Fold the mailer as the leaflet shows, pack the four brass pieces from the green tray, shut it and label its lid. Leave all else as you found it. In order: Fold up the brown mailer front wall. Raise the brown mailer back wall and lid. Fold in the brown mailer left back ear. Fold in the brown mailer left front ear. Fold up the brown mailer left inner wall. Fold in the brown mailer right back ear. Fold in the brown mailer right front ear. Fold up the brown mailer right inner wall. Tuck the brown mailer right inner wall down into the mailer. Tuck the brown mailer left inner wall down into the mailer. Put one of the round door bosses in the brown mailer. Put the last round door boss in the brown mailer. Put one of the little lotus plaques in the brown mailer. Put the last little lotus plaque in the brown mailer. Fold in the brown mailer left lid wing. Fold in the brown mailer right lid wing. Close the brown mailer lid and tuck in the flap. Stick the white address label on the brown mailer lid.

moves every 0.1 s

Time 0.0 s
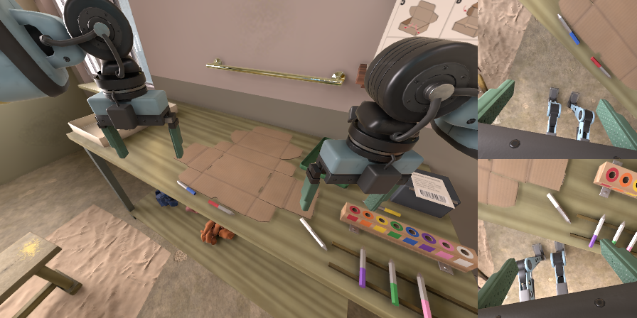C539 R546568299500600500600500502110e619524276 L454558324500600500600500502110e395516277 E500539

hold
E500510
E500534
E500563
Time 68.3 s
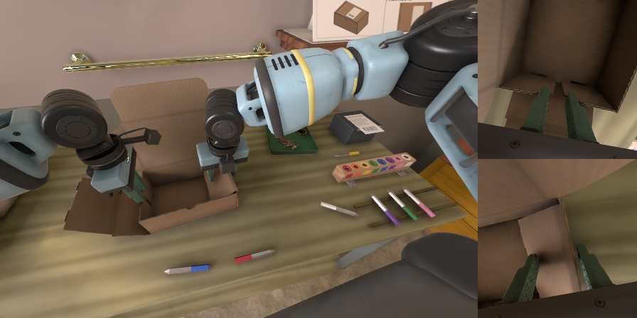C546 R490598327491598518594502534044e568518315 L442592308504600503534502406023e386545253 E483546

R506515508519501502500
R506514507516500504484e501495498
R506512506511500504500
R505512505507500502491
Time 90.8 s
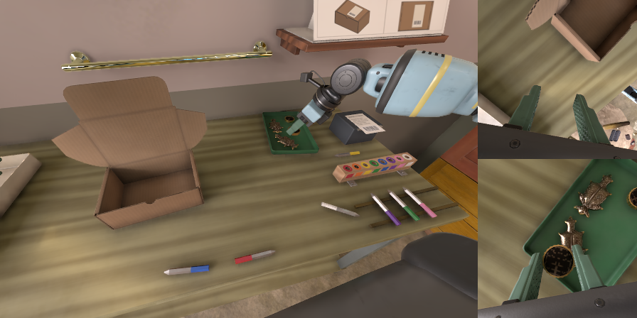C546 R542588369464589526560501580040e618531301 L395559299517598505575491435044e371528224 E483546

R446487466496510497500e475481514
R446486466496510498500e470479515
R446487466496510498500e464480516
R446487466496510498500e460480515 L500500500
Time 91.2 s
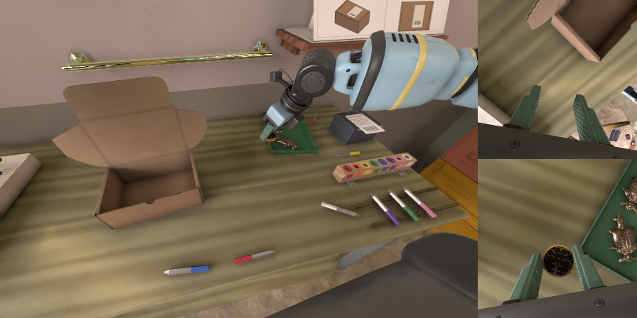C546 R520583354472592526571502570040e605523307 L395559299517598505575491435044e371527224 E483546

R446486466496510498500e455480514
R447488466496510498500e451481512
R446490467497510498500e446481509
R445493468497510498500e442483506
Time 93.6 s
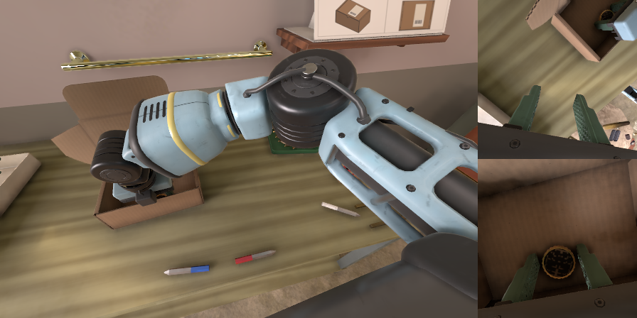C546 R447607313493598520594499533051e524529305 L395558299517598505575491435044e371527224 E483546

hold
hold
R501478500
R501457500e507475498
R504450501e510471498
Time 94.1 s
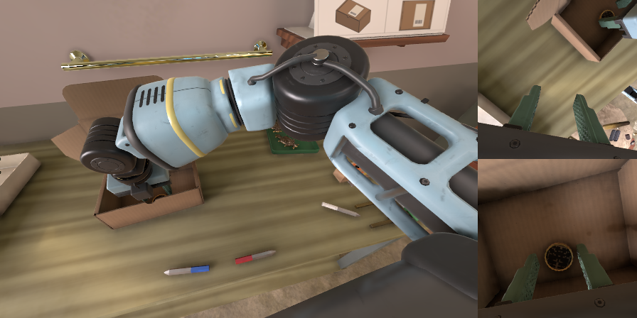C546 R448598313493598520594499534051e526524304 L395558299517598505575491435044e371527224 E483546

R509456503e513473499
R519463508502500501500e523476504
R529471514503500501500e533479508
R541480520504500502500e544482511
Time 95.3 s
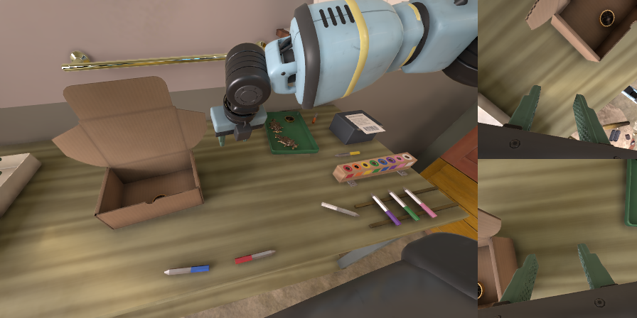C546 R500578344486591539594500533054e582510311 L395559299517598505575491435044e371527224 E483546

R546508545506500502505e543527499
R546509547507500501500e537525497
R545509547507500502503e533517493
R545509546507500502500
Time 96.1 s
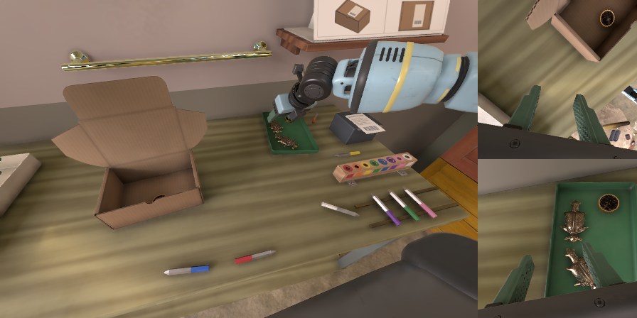C546 R538585384480581555594500534065e608526306 L395558299517598505575491435044e371527224 E483546

R544508545507500502505e508512498
R544508545506500502500
R542507543506500502500
R527505527504500501500
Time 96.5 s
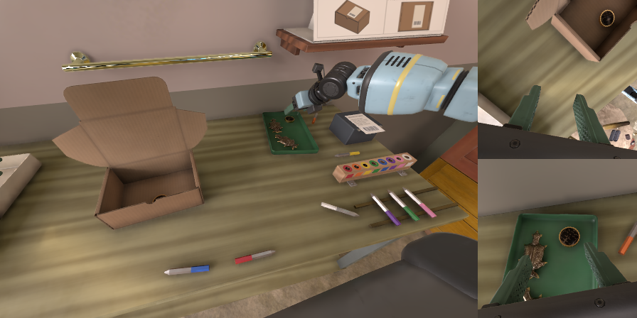C546 R556589404478575562594500534070e610533307 L395559299517598505575491435044e371527224 E483546

hold
hold
hold
hold
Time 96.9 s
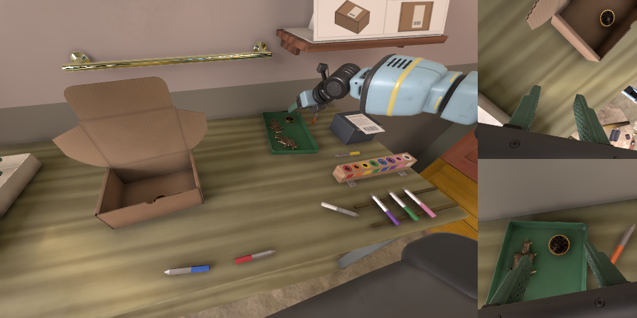C546 R558589406478574563594500534070e610534307 L395559299517598505575491435044e371527224 E483546

hold
R496511509500500500493
R493522517500500500489
R493527518
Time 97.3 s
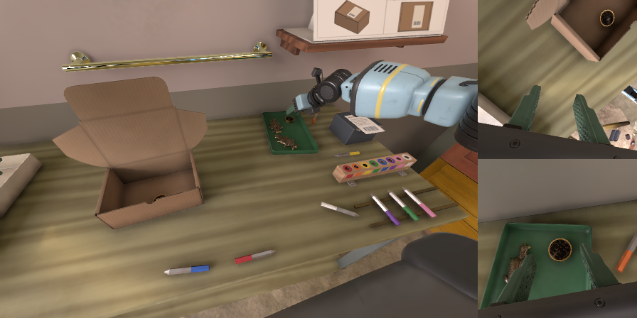C546 R556595411478574563594500534059e606536309 L395559299517598505575491435044e371527224 E483546

R495523514
R497519509
R498516505
R500515502
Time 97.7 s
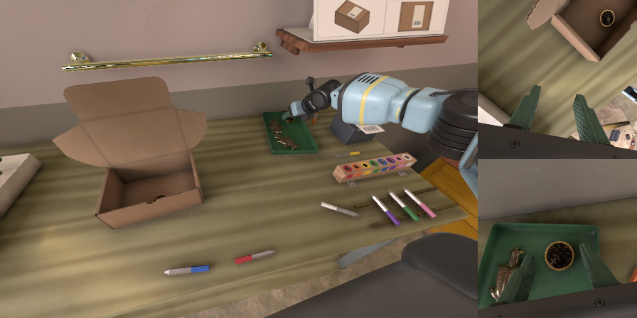C546 R555603414477574563594500534059e600542312 L395559299517598505575491435044e371527224 E483546

R500513500e497502501
R500508500
R500502500500500500467
hold
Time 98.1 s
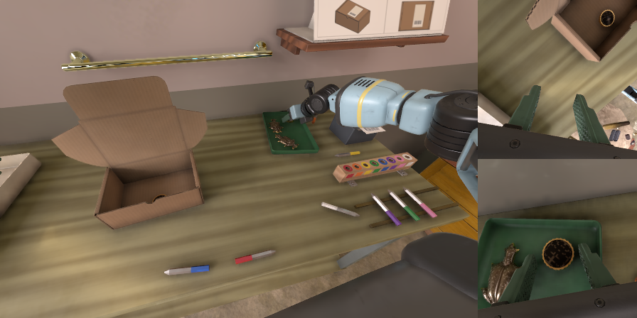C546 R555606414477574563594500534049e599543313 L395558299517598505575491435044e371527224 E483546

hold
hold
hold
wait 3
R500499500500500500529
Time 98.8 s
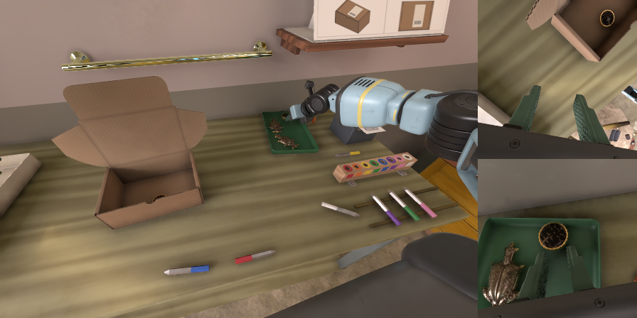C546 R555606414477574563594500534026e599543313 L395558299517598505575491435044e371527224 E483546

R499498501500501500500
R498498506499507500500
R496499511497512499500
R495500513496513499500
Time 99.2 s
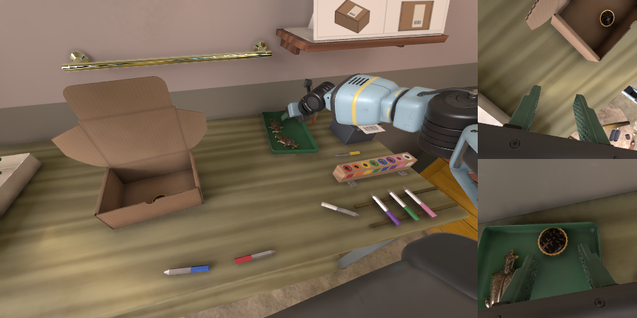C546 R554605417484576563597500525055e594542314 L395558299517598505575491435044e371527224 E483546

R496501512497512499500
R497502511498510499500
R497502509498508500500
R498502505498505500500
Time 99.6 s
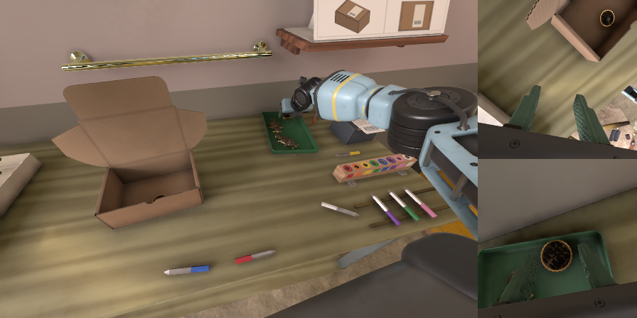C546 R552606421494578562599500510055e583544317 L395558299517598505575491435044e371527224 E483546

R499500502499502500475
hold
hold
hold
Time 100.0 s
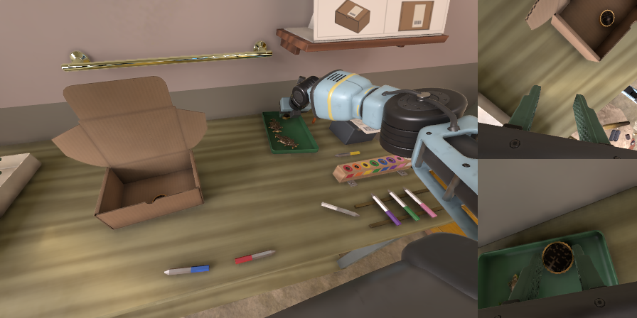C546 R552606422495579561600500508040e581545317 L395558299517598505575491435044e371527224 E483546

hold
hold
R499488492
R496477483
R491472473
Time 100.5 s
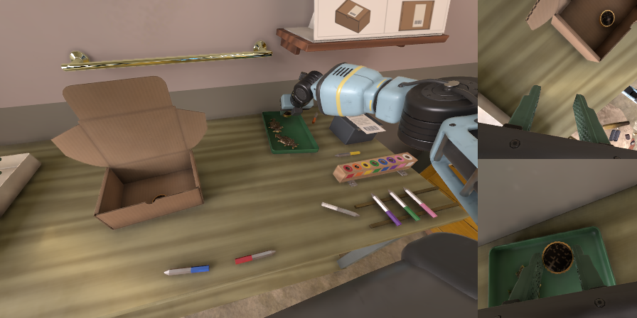C546 R551600417495579561600500508040e586540316 L395558299517598505575491435044e371527224 E483546

R484476464500499500500e528468489
R477480457499498500500e523470489 Le500499499
R470483452498498500500e516476491
R464486450498497500500e510482493
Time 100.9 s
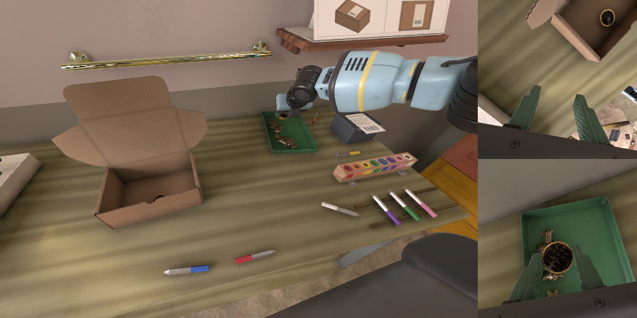C546 R541592398494579561599499511040e597528312 L395559299517598505575491435044e371527224 E483546

R459484451498497500500e502481495
R458487451498497500500e496482497
R456487451498496500500
R456487451498496500500
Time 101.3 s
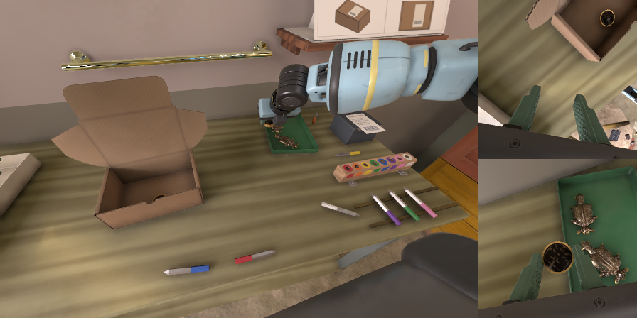C546 R524586377491581558599499516040e596521311 L395558299517598505575491435044e371527224 E483546

R456486450497496500500e481485502
R457486450497496499500e478484502
R456486450498496499500e475484502
R456487452498497500500e470485502
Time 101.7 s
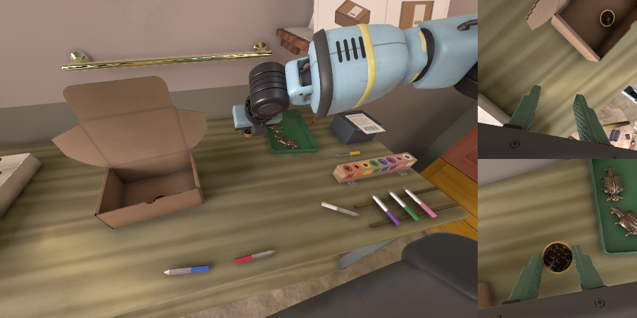C546 R506580355489582555598499521040e588514311 L395558299517598505575491435044e371527224 E483546

R455488454498497500500e466484501
R453490459498496500500e460487501
R449493465498496500500e455492501
R445497474498497500500e449497500
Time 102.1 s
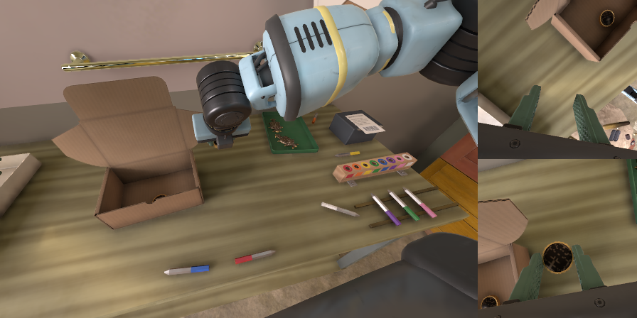C546 R486576338487584553597499526040e571509311 L395558299517598505575491435044e371527224 E483546

R441501482498497500500e445501498
R437502488498496500500e442507496
R436503490498496500500e442511493
R440509491498497500500e445516491
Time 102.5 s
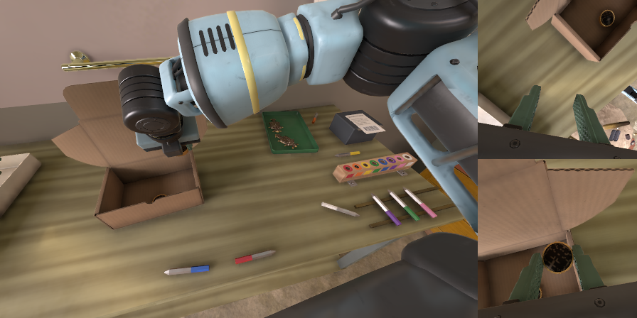C546 R460578332485586549595499530040e546511309 L395558299517598505575491435044e371527224 E483546

R446514493499497500500e450519489
R458523495e459522490
R469530496500498500500e469523492
R482537498e480523496
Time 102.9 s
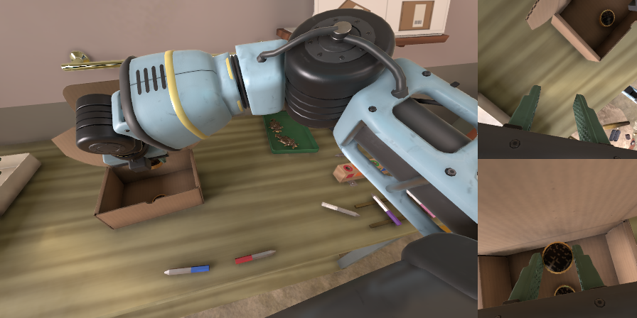C546 R443588329484587547594499533040e528520304 L395558299517598505575491435044e371527224 E483546

R491539499
R497536500
R500531500
R501523500
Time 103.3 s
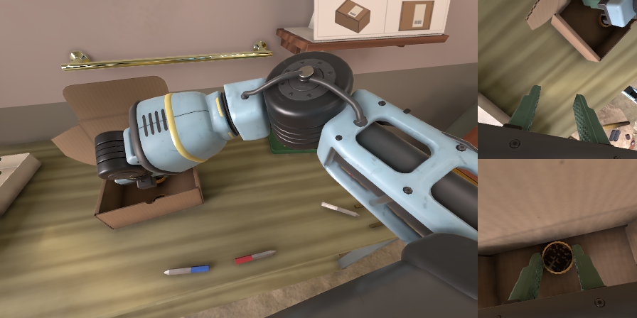C546 R442603329484587547594499533040e524529304 L395558299517598505575491435044e371527224 E483546

R500516500
R500509500
R500503501500500500511
R501503500
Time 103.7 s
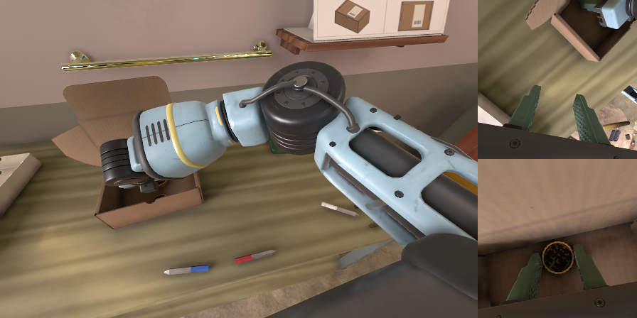C546 R441606329484586548594500533050e523532305 L395558299517598505575491435044e371527224 E483546

hold
hold
hold
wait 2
R500478500e502484499
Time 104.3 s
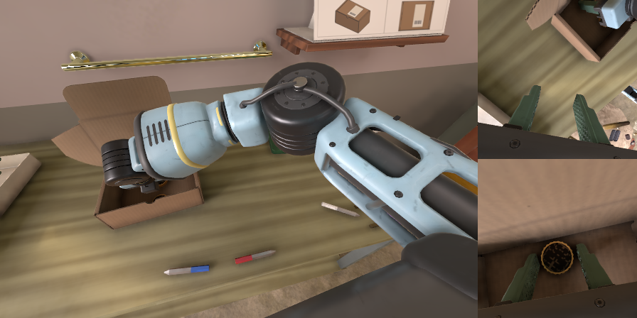C546 R442606329484587547594500533051e523532305 L395558299517598505575491435044e371527224 E483546

R501457500e505472498
R505450500e512470500
R510457499500499500500e517476503
R521464502500498500500e526475506
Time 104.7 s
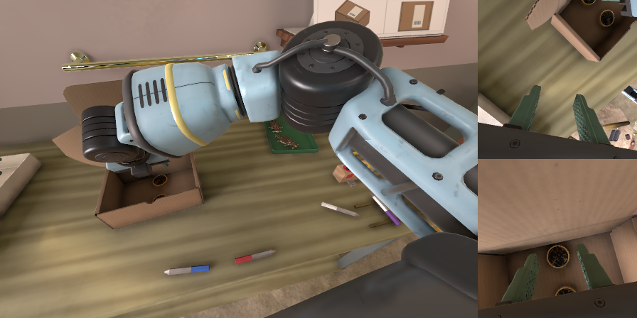C546 R444588329483586548594500534051e528521305 L395559299517598505575491435044e371527224 E483546

R532472504500497501500e537477510
R545481506501495501500e550480513
R554487508501494501500e559484513
R561492509501494500500e565487510
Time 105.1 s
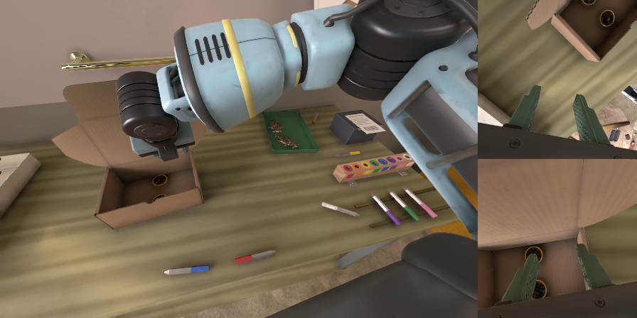C546 R462579332479585547592501540051e548512310 L395558299517598505575491435044e371527224 E483546

R562494510501494500500
R561496511501494500500
R559499514501494500503e566503498
R556502518502494500500e562506494
